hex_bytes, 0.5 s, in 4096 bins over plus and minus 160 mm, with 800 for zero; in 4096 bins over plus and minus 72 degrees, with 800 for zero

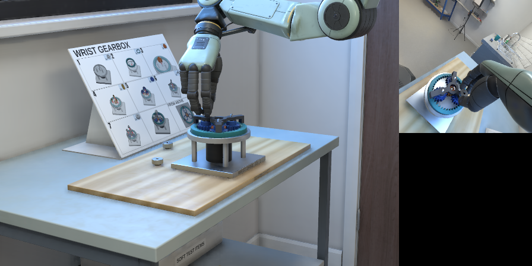R 10 304 1489, 0 100 -2, -36 -2 -93, 16, tips 19 38 148, 31 74 150, 7 73 150, -14 52 67. Camera 451, 0 24 97, 100 2 0

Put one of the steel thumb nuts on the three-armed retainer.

8008018037FE7FB9C9FBD7F67E67FF80080080080F80E809800800800
